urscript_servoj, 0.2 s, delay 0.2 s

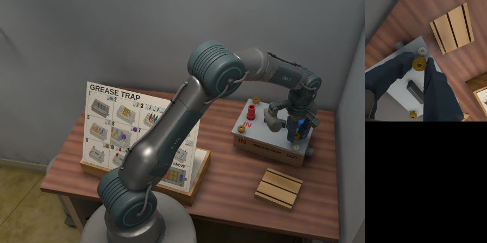R joints 70 39 89 0 52 -75, 243 -572 170, 0 0 -100, -10 100 0, 27. Torso joints 248. Base. Camera -573 -78 1197, 69 -10 -72, -20 -98 -6
servoj([1.2146, 0.6745, 1.5489, -0.0008, 0.9128, -1.3117])
rq_move(178)
set_torso([0.248])
set_base([0.000, 0.000, 0.0000])

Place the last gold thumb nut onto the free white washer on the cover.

servoj([1.2391, 0.6867, 1.5699, 0.0095, 0.8790, -1.3426])
rq_move(196)
set_base([0.000, 0.000, -0.0001])
